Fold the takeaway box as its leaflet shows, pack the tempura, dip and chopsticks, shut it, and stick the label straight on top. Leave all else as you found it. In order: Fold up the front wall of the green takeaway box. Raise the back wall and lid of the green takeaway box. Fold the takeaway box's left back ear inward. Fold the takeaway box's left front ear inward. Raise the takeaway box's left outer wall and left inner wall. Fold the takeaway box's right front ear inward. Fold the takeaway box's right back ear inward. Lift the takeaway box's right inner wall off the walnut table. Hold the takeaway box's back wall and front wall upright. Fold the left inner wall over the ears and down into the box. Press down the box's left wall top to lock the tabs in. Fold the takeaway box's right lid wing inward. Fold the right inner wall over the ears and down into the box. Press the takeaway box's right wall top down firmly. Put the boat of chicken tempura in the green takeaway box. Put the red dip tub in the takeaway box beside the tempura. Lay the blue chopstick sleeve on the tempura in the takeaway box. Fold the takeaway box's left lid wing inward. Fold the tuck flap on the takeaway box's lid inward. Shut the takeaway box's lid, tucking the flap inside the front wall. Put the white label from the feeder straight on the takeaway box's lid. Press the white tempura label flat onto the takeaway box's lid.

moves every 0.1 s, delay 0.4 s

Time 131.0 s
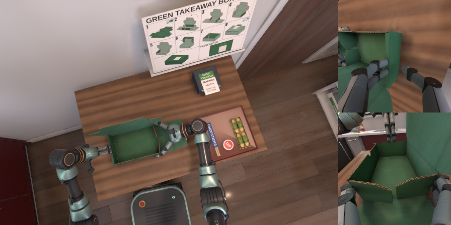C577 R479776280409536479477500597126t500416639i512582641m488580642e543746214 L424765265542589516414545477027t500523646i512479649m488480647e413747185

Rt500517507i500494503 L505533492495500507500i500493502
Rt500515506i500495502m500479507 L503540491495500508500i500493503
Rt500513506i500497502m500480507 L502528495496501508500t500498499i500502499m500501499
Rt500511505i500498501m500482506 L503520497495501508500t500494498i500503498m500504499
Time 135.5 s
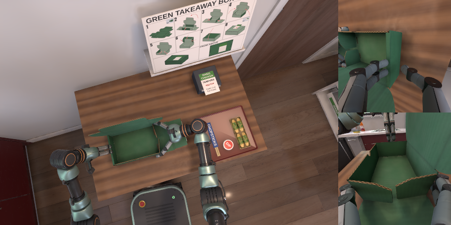C577 R479775280409536479477500597126t500415639i512582641m488581643e543746214 L424765264541590517413544478027t500522645i512479647m488479646e414748184

R499499499i500500499m500498501
Rt500501500i500501499
Rt500501501
Ri500501500m500498501
Rt500504502i500498501m500495502
Ri500497502 L500502499
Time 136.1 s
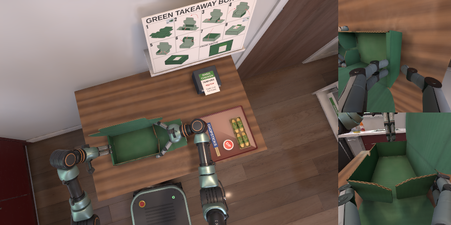C577 R479776280409536479477500597126t500414638i512583640m488582642e543746214 L424765264541590517413544478027t500522645i512478647m488478646e414748184

Rt500503502i500498502m500496502 L500505499
Ri500499501 L500506499
Rt500503502 L499507498
Rt500502501i500499500 L499510498
Rm500497502 L500512499
Rt500501500i500500499m500497501 L500514499498500501500
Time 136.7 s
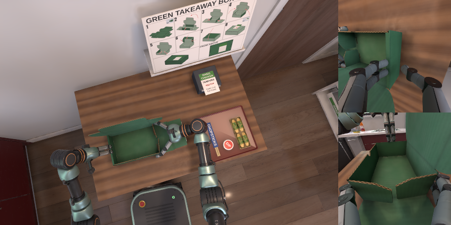C577 R479775280409536479477500597126t500415639i512583641m488581642e543746214 L424766264541590517413544478027t500522645i512478646m488478646e414748184

L500517499m500501501
Rt500499500i500500501 L501518498i500503502
Rt500501500i500499501m500496502 L501519498i500504502
Rt500504502i500496502m500493503 L501520498i500505503m500503502
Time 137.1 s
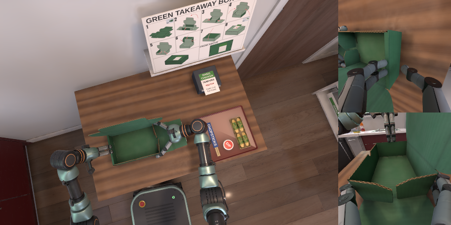C577 R479775280409536479477500597126t500414639i512584640m488582642e543745214 L423767264542589518413545479029t500522645i512476645m488477646e413748183

Ri500495502 L501521498
Rt500502502i500497502m500494503 Li500506503
Rt500503502i500496502m500493504 L501522498m500504502
Rt500504502 Li500507503m500504502
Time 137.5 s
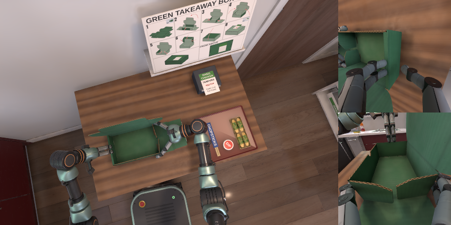C577 R479775279409536479477500597126t500414639i512585640m488583642e543745214 L423767264543588518414546480030t500523645i512475645m488476645e413748183

Rt500503501i500497501m500494503
Rt500501500i500499501m500495502 Li500508502m500505502
Rt500499500 Li500508502
Ri500500501m500496502
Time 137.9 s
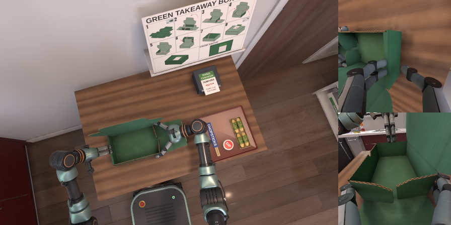C577 R479775279409536479477500597126t500415639i512583641m488582642e543745214 L423767264544588519414547480030t500523645i512475646m488476646e412748183

Li500509502
Ri500499500m500497501 L501522499m500505501
Ri500499500 L502516499495499503500
Rt500500499 L504509499494499502500i500509501m500505501
L507505500495499503500
L509504500497499504500i500507500m500503500
Rt500503502 L512506500498499504500i500504500
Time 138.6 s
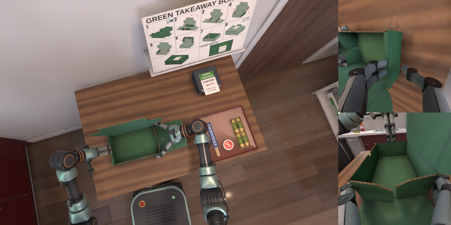C577 R480775279409536479478500597126t500414639i512585640m488582642e543745214 L423767264544588519414547481029t500523645i512476647m488477647e412748183

Rt500507504i500497502m500496503 L512510499i500501500m500497500
Rt500511506i500493503m500492504 L510519496498500503500i500497501m500496500
Rt500513506i500491504m500489505 L506522493499500505500i500497500
Rt500508504i500495502m500491503 L503522492498500507500i500495499m500497499
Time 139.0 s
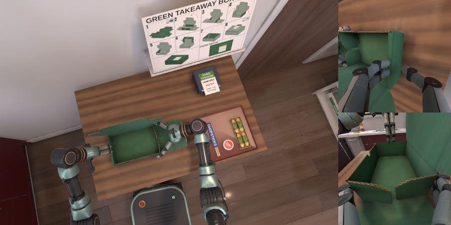C577 R479775280409536479478500597126t500413637i512584640m488581642e543746214 L425766265543589515414545478022t500523645i512484647m488484647e415747186

Rt500505503i500498501m500494503 L502521492497500508500t500497500i500499499m500502499
Rt500502501i500500501m500495502 L502517494496500507500t500497499i500503499m500504499
Rt500501501i500501500m500496502 L503513496495501506500t500498500i500504500m500503500
Rt500501501m500497502 L502508498496501503500t500496500i500505500m500504500
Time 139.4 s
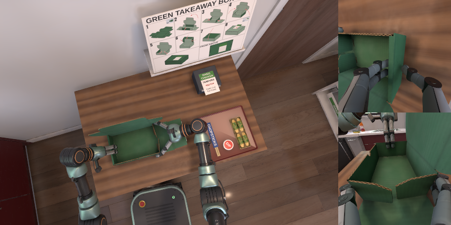C577 R479775280409536479477500597126t500415639i512582641m488581643e543746214 L429773264538591513412541476024t500523645i512483647m488480647e422749184

Rt500501501m500498501 L500503499i500504501m500504501
Rt500501501 L500503499t500497501i500505500m500504500
Ri500500499m500498501 L501502499500500500500t500497501i500505500m500505500
Lt500498501i500506500m500505500
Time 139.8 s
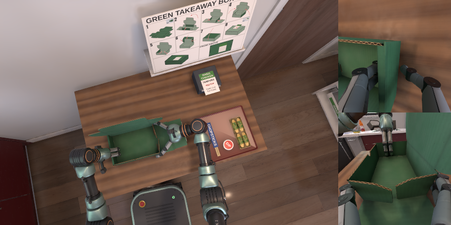C577 R479775280409536479477500597126t500414639i512584641m488581642e543746214 L430781261529595507408530475020t500520645i512484646m488482646e428749183

Lt500497501i500503500m500505500
Ri500501500 Lt500502500i500500499m500505500
Rt500501500 Lt500496498i500506497m500504498
Lt500486494i500514494m500511495
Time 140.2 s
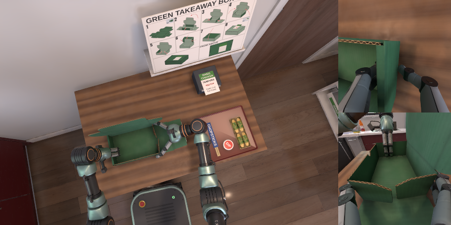C577 R479775280409536479477500597126t500413638i512584641m488582642e543745214 L430781261528596506408528474011t500515645i512488647m488486647e429748183

Lt500476488i500521491m500518491
Lt500474486i500522489m500519490
hold
L500503499m500519490
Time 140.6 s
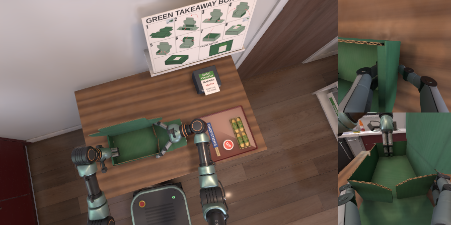C577 R479775280409536479477500597126t500413638i512585640m488582642e543745214 L430781262528596506407528474007t500514644i512490646m488490647e429748183

L500506499
L501509499
L501511499
Rm500498501 L501514499
Rm500497501 L501516499
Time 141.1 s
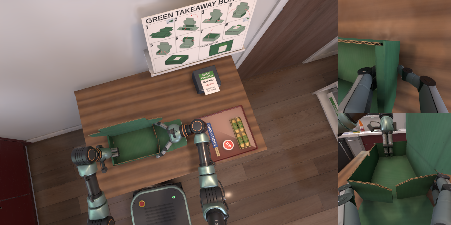C577 R479775280409536479477500597126t500413638i512585640m488582642e543746214 L430782262528596506408528474003t500511644i512491646m488491646e429748183

L501518499
L501519499
hold
L502520499
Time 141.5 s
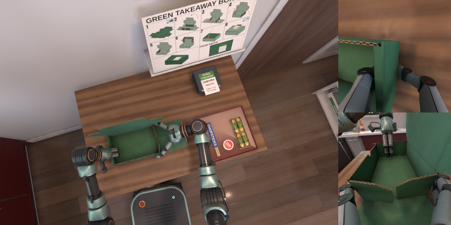C577 R479775279409536479477500597126t500413638i512585640m488583642e543745214 L430782261528596507408528475003t500510642i512491646m488490646e429748183

hold
Lt500479489
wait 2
Rm500497501 L501515499t500483493i500520492m500517493
Rt500498499i500501499m500501499 L501510499499500500500t500487495i500517494m500515495
Rt500497498i500504497m500506496 L501505499500501500500t500489496i500515495m500513495
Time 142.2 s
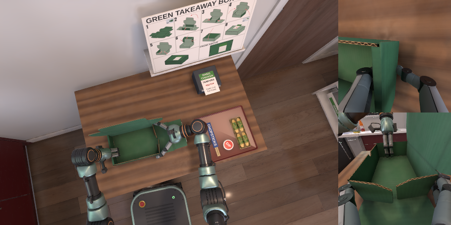C577 R479775279409536479477500597126t500414638i512585640m488583642e543745214 L429782261528596507408529475003t500509642i512490646m488490646e428748183

R502499501t500496497m500507495 L500501499t500490497i500514495m500512496
R511494503500499499500i500504497 L500501499t500491497i500513495m500511496
R521489504 Lt500491497i500512496m500510497
R525485504499499499500 Lt500492497m500509497
R523485503499499499500 Li500511496
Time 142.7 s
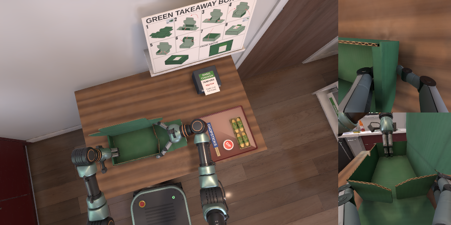C577 R479775280409536479477500597126t500411637i512587639m488585640e543745214 L430782262528596507407529476004t500510643i512490647m488490646e428749183

R514489502500499499500 Lt500492497
Lm500508497
hold
hold
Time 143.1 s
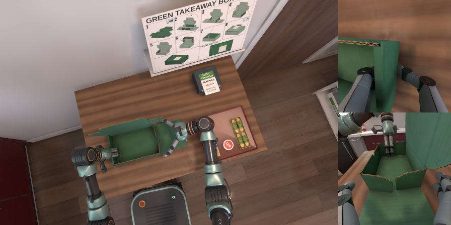C577 R488771282410537477476501597126t500409635i512589637m488589637e548744215 L430782262528596507407529476004t500511644i512490647m488490647e429749183

Lt500493497i500510496
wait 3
L499502500
L499502501 B498500500
L498502504 B495500500
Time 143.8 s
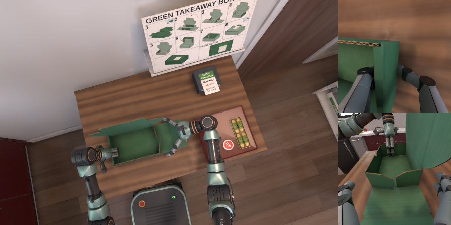C577 R490769282410538477475502597126t500409635i512590637m488589637e550743216 L430782262528596507407529476004t500511643i512490647m488490647e429749183

L498502507 B492500500
R499499499 L498502509 B490500500
L498502510 B488501500
L497502512 B486501500
L497502513 B485501500
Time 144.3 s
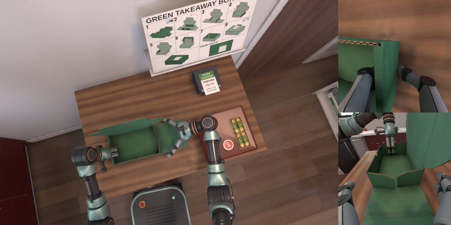C577 R491769281410538477475502597126t500409635i512590637m488589637e550743216 L430782262528596507407529476004t500511643i512490647m488489647e428748183

L497502513 B485500500
L497502513 B485500500
L497502512 B486501500
L498502511 B487501500
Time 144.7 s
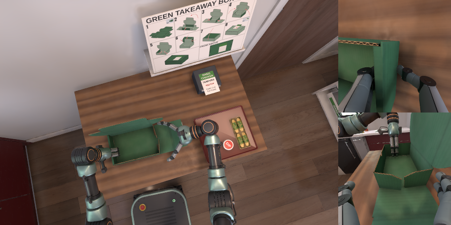C577 R491769276410538477475502597126t500409635i512590637m488589637e551743211 L430782262528596507407529476004t500511643i512490647m488490647e428746182

L497502511 B487501500
L497502509 B489500500
R500499499 L498502506 B491500500
L498502504 B494500500
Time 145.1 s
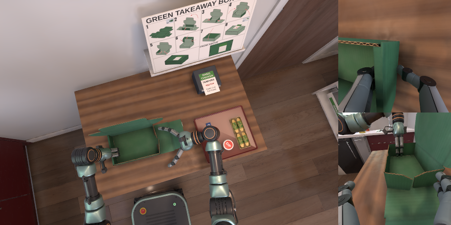C577 R492769269410538477475501597126t500409635i512590637m488589637e552743204 L430782262528596507407529476005t500511643i512490647m488490647e427743181

L499502502 B496500500
L499502500
hold
hold
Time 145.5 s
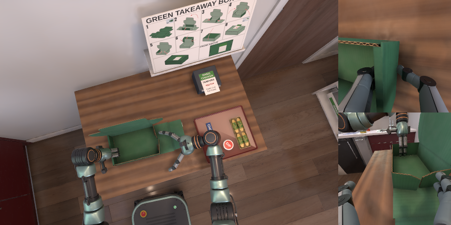C577 R493769265410538477475501597126t500409635i512590637m488589637e553743199 L430782261528596507407529476005t500511643i512490647m488490647e426741180

R497479500500500503500t500499500 L500499499
R492461500499499506500t500502501i500497501m500498501
R481463498497497507500i500498501m500499501
R468475496495495506500t500503502i500498502m500498502
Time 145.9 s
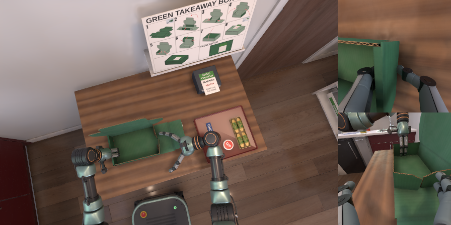C577 R493769264410538477475502597126t500409635i512590637m488589637e553743198 L430782261528596507407529476005t500511643i512490647m488490647e426740180

R456483495493492505500t500506504i500496503m500495503 L499500499t500491496m500506497
R450490494493491505500t500509505i500493504m500493504
R447495492494493504500t500499499i500501499m500501499
R447498490496495503500t500496498i500503498m500503498
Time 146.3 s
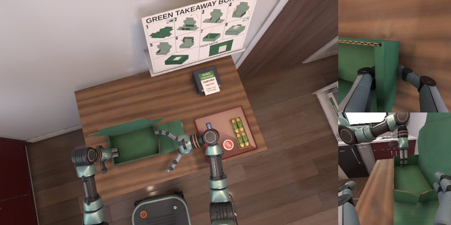C577 R488757264408530473473502596126t500411636i512588637m488588637e552742200 L430782261528596507407528476005t500512644i512490647m488490647e426740180

R448501487498497501500
R449504486499499500500
R453506487
R456508488
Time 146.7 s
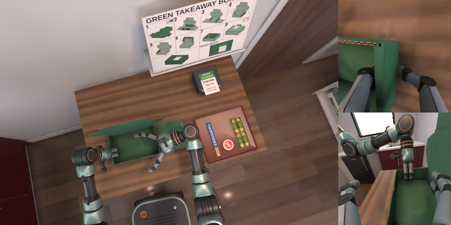C577 R466753261410520460462509592126t500415639i512585640m488585640e536738206 L430782261528596507407529476005t500511644i512490647m488489646e426740180

R464510490
R474511492
R486508495
hold
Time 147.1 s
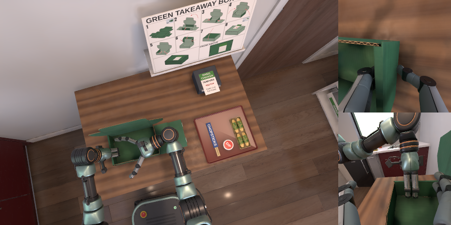C577 R445755256411519458460511591126t500411637i512587638m488587638e522736205 L430782261528596507407529476005t500511643i512490647m488489646e426740180

hold
hold
hold
hold
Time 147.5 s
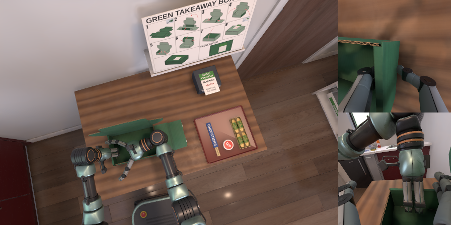C577 R435759254411519458460511591126t500411637i512588638m488587638e515734204 L429782261528596507407529476005t500511643i512490647m488489646e426740180

R501498499
R502498499
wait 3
R500500498
R500503498
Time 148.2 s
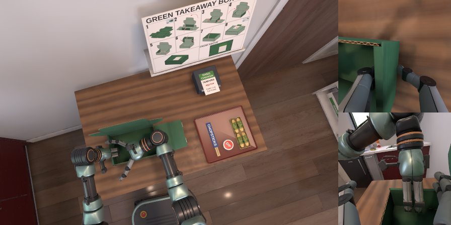C577 R435759254411519459460510591126t500411637i512588638m488587638e515734204 L429782261528596507407529476005t500511643i512490647m488489646e426740180

R500506499
R501506499
R501505499
R501507499m500501500
R501509499
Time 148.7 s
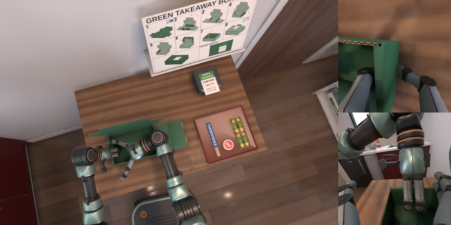C577 R435760254411519458460511591126t500411637i512588638m488587638e515734204 L429782261528596507407529476005t500511643i512490647m488489646e426740180

R501511498
R501513498
R501515498m500503499
R501516498m500504498
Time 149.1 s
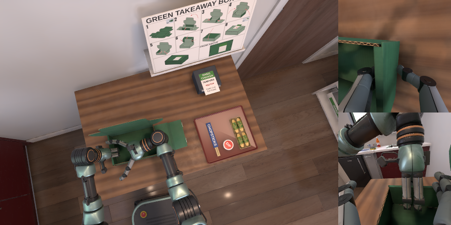C577 R435761254411519459460508591126t500411637i512588638m488586638e516733205 L430782261528596507407529476005t500511644i512490647m488489646e426740180

R501518497
R501519497m500505497
R502518498
R502518498m500506497
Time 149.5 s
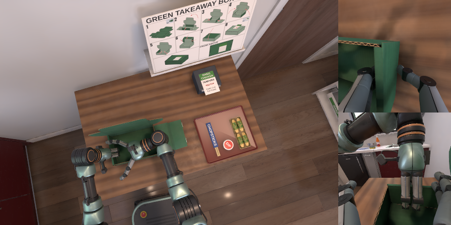C577 R435763254410518460460503591126t500411637i512588638m488586639e516732206 L430782261528596507407529476005t500511644i512490647m488489646e426740180

Rm500507496
hold
Rm500509495
hold
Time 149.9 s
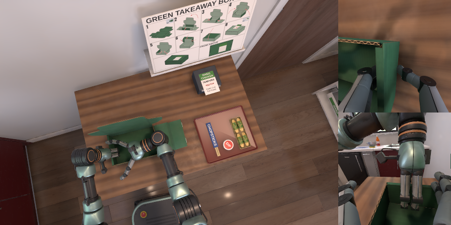C577 R435764254410518460459500591126t500411637i512588638m488585640e516732207 L429782261528596507407528476005t500511643i512490647m488489646e426740180

R502506497489500494500m500510494 L501498500t500496498i500505498m500503499
R503488496488500495500 L500497500t500500501i500501500m500501500
R505473497489500497500m500510494 L500495500t500502500i500499500m500499500
R517470501 L501493499t500503500i500497499m500497499
R532477504t500506504i500496503m500493505 L502491497t500504499i500496499m500496499
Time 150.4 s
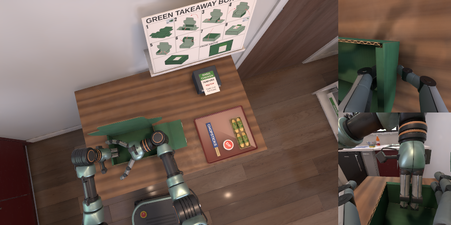C577 R435764254410518460459499591126t500411637i512588638m488585640e516731207 L429782261528596507407528476005t500511643i512490647m488489646e426740180

R544487507t500513508i500489507m500490506 L502488497t500508500i500489499m500491499
R550491510499501500500i500489507 L500482499501500499500t500508501i500491500m500493500
R550494512500502499500t500512505i500489506m500491505 L497472501504500493500t500505502i500494500
R550495513501504497500t500509503i500490504m500487508 L494464501506501489500t500502502
